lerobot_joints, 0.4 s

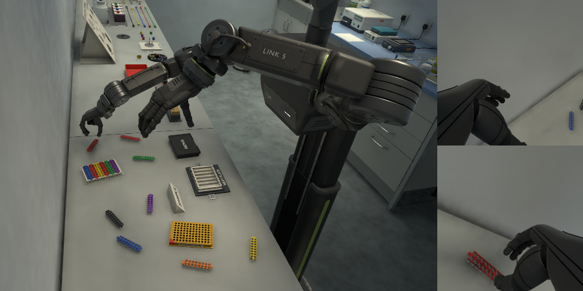R joints 59 43 -73 62 39 -52 61, 650 -378 58, 0 0 -100, 88 -47 0, 31, tips 13 17 105, 20 60 106, 5 61 105, -9 33 56, -18 33 50. L joints 138 48 -120 108 90 -67 58, 534 197 430, 0 0 -100, -100 0 0, 81, tips 13 10 103, 18 -89 104, 3 -90 105, -11 -90 102, -24 -88 86. Torso joints 831. Base. Camera 709 784 810, -37 -74 -56, -92 37 12
{"right_j1.pos": 58.5, "right_j2.pos": 43.1, "right_j3.pos": -73.0, "right_j4.pos": 61.6, "right_j5.pos": 39.2, "right_j6.pos": -51.9, "right_j7.pos": 60.7, "right_grip.pos": 38, "right_thumb_x.pos": 12.8, "right_thumb_y.pos": 17.2, "right_thumb_z.pos": 104.7, "right_index_x.pos": 19.6, "right_index_y.pos": 60.3, "right_index_z.pos": 105.5, "right_middle_x.pos": 5.3, "right_middle_y.pos": 61.4, "right_middle_z.pos": 105.4, "right_ring_x.pos": -8.7, "right_ring_y.pos": 33.4, "right_ring_z.pos": 56.1, "right_little_x.pos": -18.0, "right_little_y.pos": 33.2, "right_little_z.pos": 50.0, "left_j1.pos": 137.7, "left_j2.pos": 48.1, "left_j3.pos": -119.6, "left_j4.pos": 107.8, "left_j5.pos": 90.3, "left_j6.pos": -67.3, "left_j7.pos": 57.9, "left_grip.pos": 100, "left_thumb_x.pos": 12.6, "left_thumb_y.pos": 10.3, "left_thumb_z.pos": 103.3, "left_index_x.pos": 17.7, "left_index_y.pos": -89.0, "left_index_z.pos": 104.3, "left_middle_x.pos": 3.4, "left_middle_y.pos": -89.5, "left_middle_z.pos": 105.2, "left_ring_x.pos": -10.5, "left_ring_y.pos": -90.1, "left_ring_z.pos": 102.1, "left_little_x.pos": -23.7, "left_little_y.pos": -87.9, "left_little_z.pos": 85.7, "t1.pos": 831.0, "forward.pos": 0.0, "left.pos": 0.0, "turn_left.pos": 0.0}

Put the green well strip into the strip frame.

{"right_j1.pos": 58.3, "right_j2.pos": 42.8, "right_j3.pos": -73.0, "right_j4.pos": 61.2, "right_j5.pos": 39.0, "right_j6.pos": -51.5, "right_j7.pos": 60.9, "right_grip.pos": 28, "right_thumb_x.pos": 12.3, "right_thumb_y.pos": 18.7, "right_thumb_z.pos": 103.9, "right_index_x.pos": 19.6, "right_index_y.pos": 59.4, "right_index_z.pos": 105.1, "right_middle_x.pos": 5.3, "right_middle_y.pos": 59.7, "right_middle_z.pos": 104.9, "right_ring_x.pos": -8.6, "right_ring_y.pos": 33.9, "right_ring_z.pos": 56.0, "right_little_x.pos": -18.2, "right_little_y.pos": 33.0, "right_little_z.pos": 50.5, "left_j1.pos": 137.7, "left_j2.pos": 48.1, "left_j3.pos": -119.6, "left_j4.pos": 107.9, "left_j5.pos": 90.3, "left_j6.pos": -67.3, "left_j7.pos": 57.9, "left_grip.pos": 100, "left_thumb_x.pos": 12.6, "left_thumb_y.pos": 10.3, "left_thumb_z.pos": 103.3, "left_index_x.pos": 17.7, "left_index_y.pos": -89.0, "left_index_z.pos": 104.3, "left_middle_x.pos": 3.4, "left_middle_y.pos": -89.5, "left_middle_z.pos": 105.2, "left_ring_x.pos": -10.5, "left_ring_y.pos": -90.1, "left_ring_z.pos": 102.1, "left_little_x.pos": -23.7, "left_little_y.pos": -87.9, "left_little_z.pos": 85.7, "t1.pos": 831.0, "forward.pos": -0.2, "left.pos": -0.1, "turn_left.pos": 0.0}
